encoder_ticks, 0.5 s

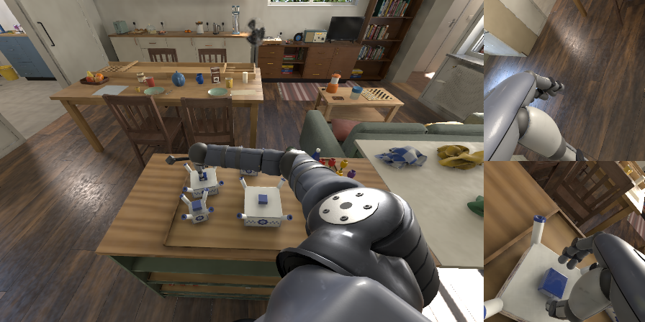R joints 48 44 -57 84 26 -73 71, 629 -341 110, 0 0 -100, 84 -55 0, 52, tips 15 13 124, 24 80 125, 6 80 125, -10 40 67, -22 39 59. L joints 81 58 -48 110 69 -98 41, 534 295 454, 0 0 -100, -100 0 0, 96, tips 15 12 123, 21 -106 124, 4 -106 125, -13 -107 122, -28 -104 102. Torso joints 830. Base. Head -46 43. Camera 108 -60 706, 51 -52 -68, -72 -70 0
2590,2549,1396,2999,2347,1219,2857,52,15,13,124,24,80,125,6,80,125,-10,40,67,-22,39,59,2966,2712,1507,3295,2834,934,2515,96,15,12,123,21,-106,124,4,-106,125,-13,-107,122,-28,-104,102,830,0,0,2048,1527,2537

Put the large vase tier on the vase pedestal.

2582,2541,1374,2971,2335,1253,2874,36,15,21,124,24,70,125,6,71,125,-10,40,67,-21,39,60,2965,2712,1507,3295,2833,935,2515,96,15,12,123,21,-106,124,4,-106,125,-13,-107,122,-28,-104,102,830,0,0,2048,1528,2537
